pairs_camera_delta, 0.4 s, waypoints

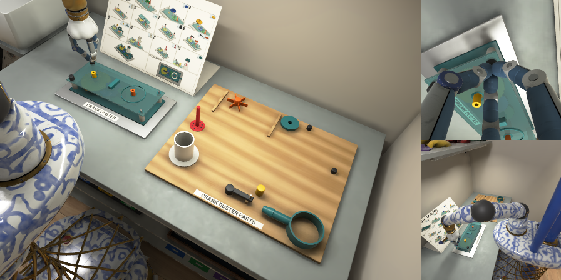R -402 -280 1066, -7 61 79, 99 -7 14, 1, tips 0 -6 147, 8 5 147, -8 5 147. Base. Camera 785, 7 -61 -79

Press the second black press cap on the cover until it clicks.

position x=+1 y=-13 z=-16 rotation rx=-0.1 ry=-0.1 rz=+0.0 grip=+37 thumb thumb_x=+0 thumb_y=-22 thumb_z=+0 index index_x=+16 index_y=+9 index_z=+0 middle middle_x=-16 middle_y=+9 middle_z=+0 | base forward=+0 left=+0 turn_left=+0.0
